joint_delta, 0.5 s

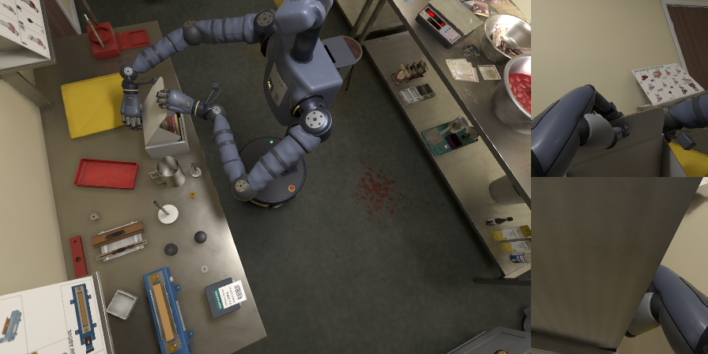R joints 67 33 -74 50 -56 55 101, 675 -176 946, 14 22 -96, 27 93 26, 29, tips 15 24 125, 21 68 125, 4 68 125, -13 69 121, -27 70 109. L joints 67 20 -88 114 -27 -58 110, 531 -136 1154, 58 -65 -48, -59 8 -81, 0, tips 16 -41 125, 19 -54 126, 4 -53 125, -13 -50 122, -28 -50 110. Torso joints 775. Base. Camera 493 570 2062, -22 -27 -94, -92 36 11

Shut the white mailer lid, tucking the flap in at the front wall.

R498494502486502503492499t501501499i500500500m500499500l500500500 L405487443396114502644500t499471486i500517493m500503498r501505497l500502499 T501 B500500500
